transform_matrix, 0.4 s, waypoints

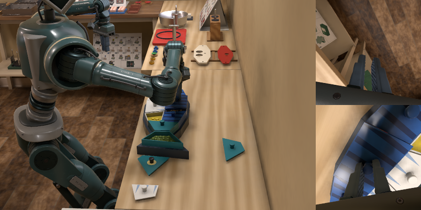R 455 -149 91, 0 0 -100, -95 -30 0, 16. L 306 323 181, 0 1 -100, -36 93 1, 12. Base. Camera -176 -1565 847, 32 83 -45, 92 -38 -4
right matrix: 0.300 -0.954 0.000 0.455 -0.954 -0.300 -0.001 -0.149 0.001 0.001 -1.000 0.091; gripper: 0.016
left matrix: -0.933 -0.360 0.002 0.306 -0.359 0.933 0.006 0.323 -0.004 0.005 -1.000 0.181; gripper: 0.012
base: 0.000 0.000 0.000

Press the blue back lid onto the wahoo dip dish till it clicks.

right matrix: 0.297 -0.955 -0.001 0.455 -0.955 -0.297 -0.001 -0.149 0.001 0.001 -1.000 0.080; gripper: 0.000
